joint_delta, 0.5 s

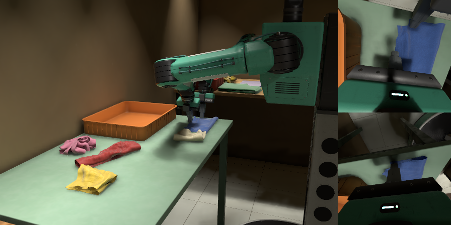R joints 89 60 -118 116 -94 52 -35, 477 -257 19, 0 26 -97, -100 0 0, 0. L joints 80 5 -104 88 81 -54 -5, 514 -163 20, 1 -34 -94, -100 1 -1, 0. Torso joints 636. Base. Camera 19 1396 489, 35 -90 -26, -93 -36 -1

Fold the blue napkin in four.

R496498499498497497501500 L497498499496498501500500 B500500500
